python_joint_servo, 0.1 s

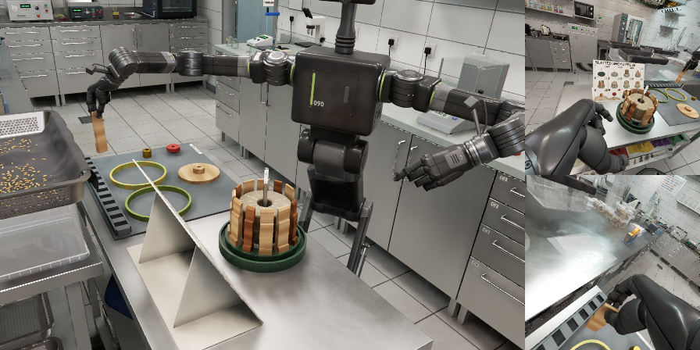R joints 69 81 -58 76 45 -93 94, 396 -715 237, 15 -6 -99, -20 -98 3, 4, tips 15 38 124, 24 57 125, 6 57 125, -10 40 60, -21 40 54. L joints 82 75 -74 86 137 -72 -8, 430 316 293, -35 -62 -71, -87 49 0, 43, tips 15 -7 124, 15 -86 125, 6 -44 74, -10 -40 66, -22 -39 59. Torso joints 369. Base. Camera 1432 389 741, -81 -37 -45, -44 90 5
right.servo_j([1.209, 1.414, -1.020, 1.325, 0.781, -1.629, 1.634])
right.gripper.move(0.004)
right.move_thumb(0.015, 0.038, 0.124)
right.move_index(0.024, 0.057, 0.125)
right.move_middle(0.006, 0.057, 0.125)
right.move_ring(-0.010, 0.040, 0.060)
right.move_little(-0.021, 0.040, 0.054)
left.servo_j([1.426, 1.308, -1.290, 1.507, 2.398, -1.254, -0.136])
left.gripper.move(0.043)
left.move_thumb(0.015, -0.007, 0.124)
left.move_index(0.015, -0.086, 0.125)
left.move_middle(0.006, -0.044, 0.074)
left.move_ring(-0.010, -0.040, 0.066)
left.move_little(-0.022, -0.039, 0.059)
torso.move(0.369)
base.move(0.000, 0.000, 0.000)

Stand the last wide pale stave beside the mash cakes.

right.servo_j([1.221, 1.505, -0.973, 1.568, 0.898, -1.625, 1.479])
right.gripper.move(0.000)
right.move_thumb(0.018, 0.057, 0.116)
right.move_index(0.022, 0.047, 0.121)
right.move_middle(0.005, 0.047, 0.120)
right.move_ring(-0.010, 0.041, 0.057)
right.move_little(-0.021, 0.041, 0.052)
left.servo_j([1.426, 1.308, -1.291, 1.508, 2.397, -1.254, -0.135])
left.move_little(-0.021, -0.039, 0.059)
